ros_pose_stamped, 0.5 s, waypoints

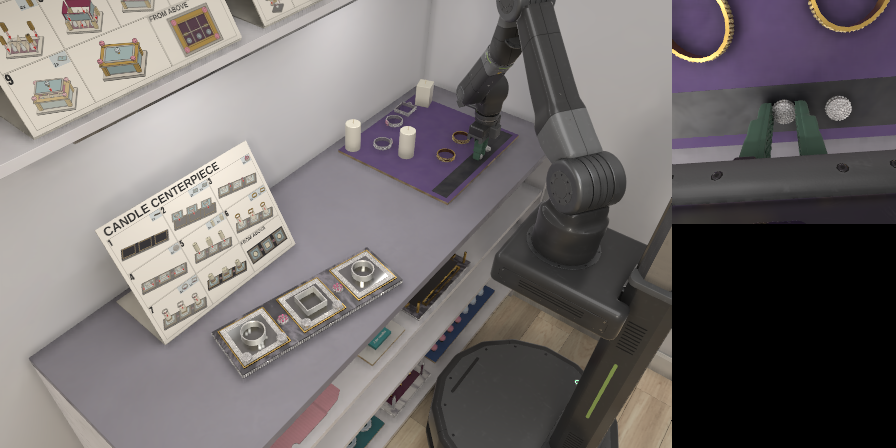R 447 -329 26, 0 0 -100, 1 -100 0, 20. Base. Camera -157 1075 1107, 47 -56 -68, -77 -64 -1
pose: {position: {x: 0.4473, y: -0.3291, z: 0.0261}, orientation: {x: -1.000, y: -0.005, z: 0.000, w: 0.000}}
gripper: {position: 0.0200}
base: {forward: 0.0000, left: 0.0000, turn_left: 0.000}

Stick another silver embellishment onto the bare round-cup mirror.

pose: {position: {x: 0.4449, y: -0.2985, z: 0.0627}, orientation: {x: -1.000, y: -0.001, z: 0.000, w: 0.000}}
gripper: {position: 0.0099}
base: {forward: 0.0000, left: 0.0001, turn_left: 0.000}
